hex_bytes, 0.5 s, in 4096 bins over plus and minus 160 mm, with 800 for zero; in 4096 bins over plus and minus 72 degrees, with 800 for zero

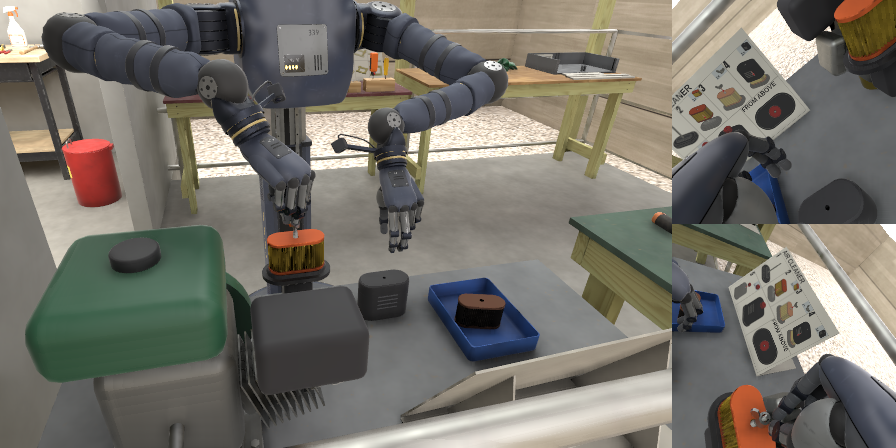R -64 327 614, 1 100 0, 85 0 -52, 0, tips 15 38 124, 17 52 125, 7 45 64, -10 43 57, -21 42 52. L 117 444 760, 1 100 0, -24 0 97, 56, tips 15 -11 124, 24 -82 125, 6 -82 125, -10 -40 66, -22 -39 60. Base. Camera 633, 1 48 88, 100 -2 0

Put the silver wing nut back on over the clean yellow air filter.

7EF7FB8EF800800800FFF80080080080080080080080080080080080080080080080080080080080080069E800800800800800800800800800800800800800800800800800800
